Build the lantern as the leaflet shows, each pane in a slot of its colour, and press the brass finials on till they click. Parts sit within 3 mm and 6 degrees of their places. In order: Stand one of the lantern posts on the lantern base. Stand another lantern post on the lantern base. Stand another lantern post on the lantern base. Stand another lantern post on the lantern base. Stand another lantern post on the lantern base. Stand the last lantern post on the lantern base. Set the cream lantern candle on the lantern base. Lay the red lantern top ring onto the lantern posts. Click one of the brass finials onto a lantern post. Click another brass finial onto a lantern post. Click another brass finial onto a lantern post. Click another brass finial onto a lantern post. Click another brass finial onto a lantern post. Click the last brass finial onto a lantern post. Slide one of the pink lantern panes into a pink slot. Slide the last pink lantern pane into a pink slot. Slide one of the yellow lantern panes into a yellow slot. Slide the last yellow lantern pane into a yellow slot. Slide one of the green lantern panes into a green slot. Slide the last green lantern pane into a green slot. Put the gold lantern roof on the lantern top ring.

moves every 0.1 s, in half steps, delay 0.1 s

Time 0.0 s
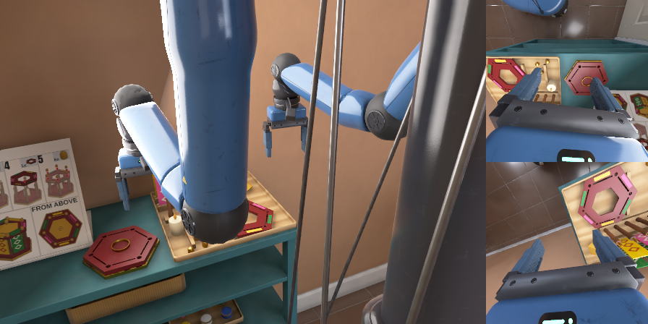C526 R529618491500600500402500479094e574569425 L448618431500600500402500479094e492583368

hold
B502498502
B507494508
B515489516
L502500504 B522483524
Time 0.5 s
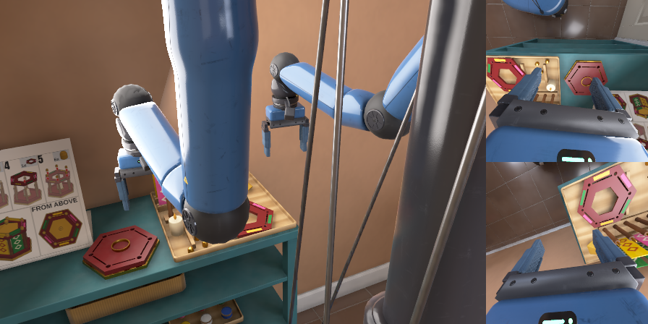C526 R528617492500600500403500477094e574569427 L448618431500600500403500477094e492583369

B527479529
B531476533
B533475535
B532475535
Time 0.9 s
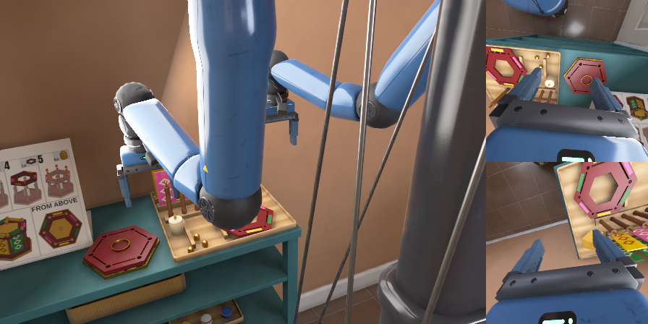C526 R522618504500600500405500468094e574569441 L448618436500600500405500468094e497583377

B530477533
B527480530
B522484525
B515488518
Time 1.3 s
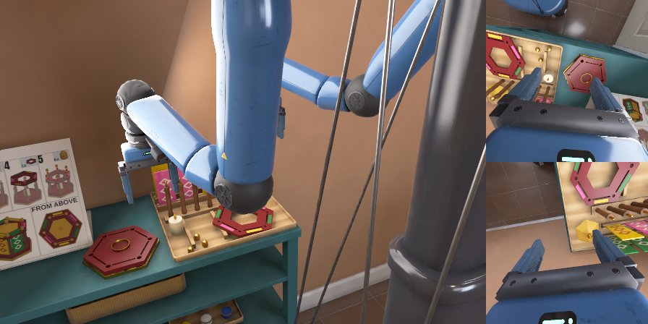C526 R514618515500600500409500459094e572569458 L447618440500600500409500459094e502583387

B508493510
R501496494
hold
hold
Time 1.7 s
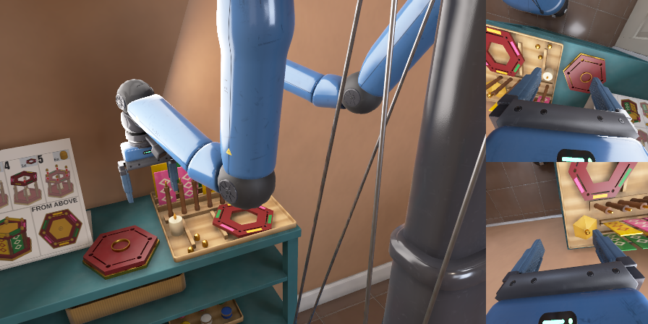C526 R512618518500600500410500457094e570569464 L446618441500600500410500457094e503583390

hold
hold
hold
hold
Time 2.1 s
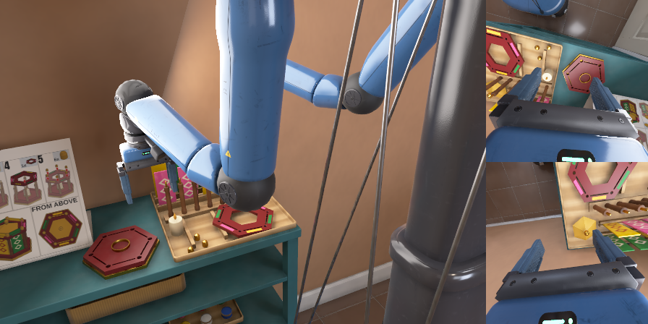C526 R512618517500600500410500457094e570569464 L446618441500600500410500457094e503583390

hold
hold
hold
L499494508
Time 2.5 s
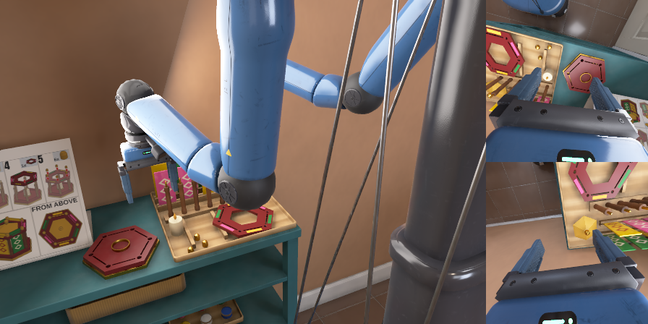C526 R512618517500600500410500457094e570569464 L446618441500600500410500457094e503583390

L499492527503500500460
L497502557505502503460
L496516581509504505460
L494526595511504504500
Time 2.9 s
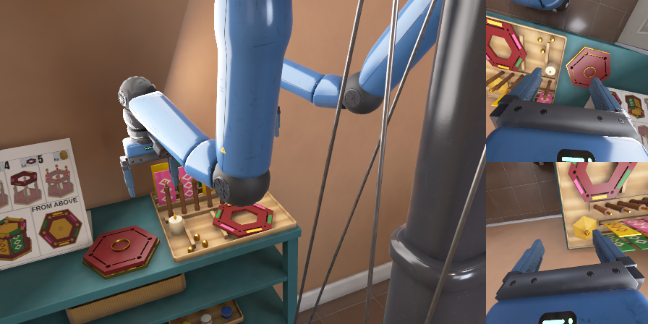C526 R512618517500600500410500457094e570569464 L446618449498600503409500458086e501582392

L494530600511504504460
L494530597512504506464
L495528592512502506500
L496522575511502504500
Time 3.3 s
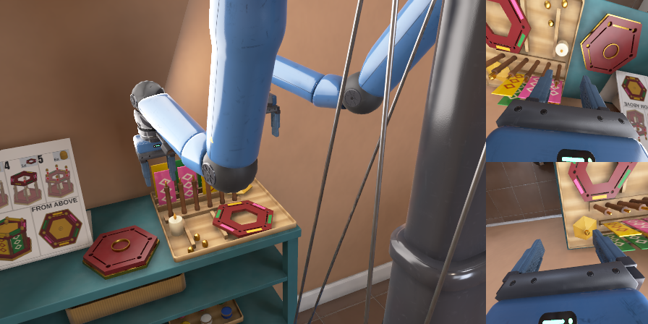C526 R512618517500600500410500457094e570569464 L445625471495599511408500460054e496581401

L499516555508502504500
L499510537
L499506524503502500500
L499504514503502500500
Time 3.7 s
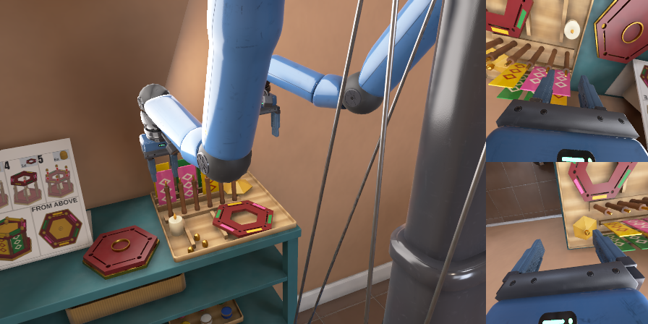C526 R512618517500600500410500457094e570569464 L444628482493599515408500461040e493579407

L498504507
hold
hold
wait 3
L500512500
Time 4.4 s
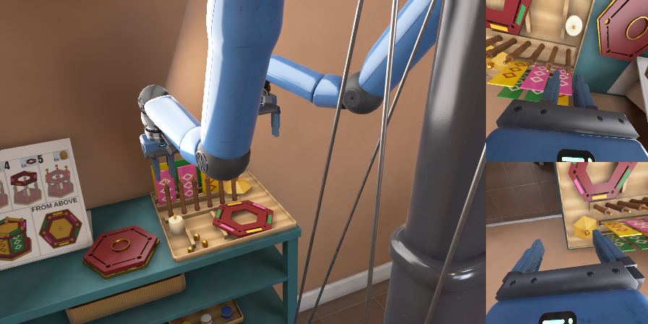C526 R512618517500600500410500457094e570569464 L444629483493598516407500462028e493579408

L500528500
L500540500
L498548501
L498546501
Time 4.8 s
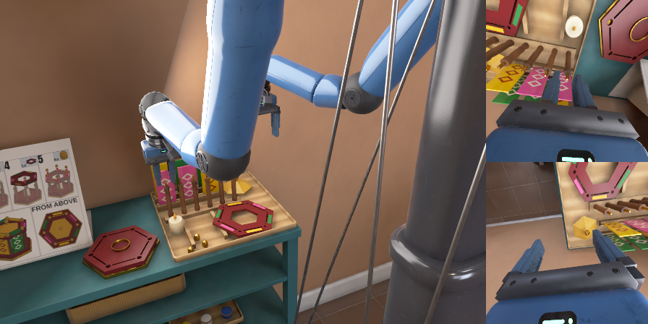C526 R512618517500600500410500457094e570569464 L444634484494599516407500462028e493579408

L500540500
L502530499
L502520499
L500512500
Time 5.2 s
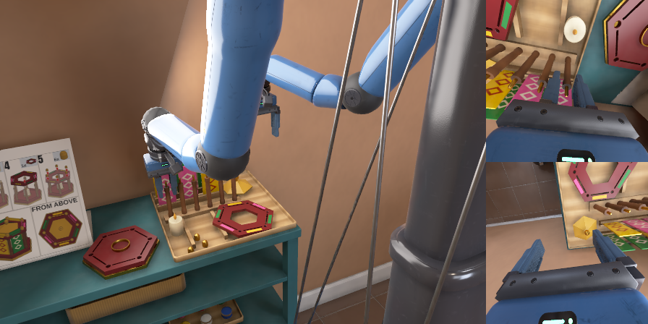C526 R512618517500600500410500457094e570569464 L444643484494599516407500462028e493578409

L500506500
hold
hold
L500500500500500500472
hold
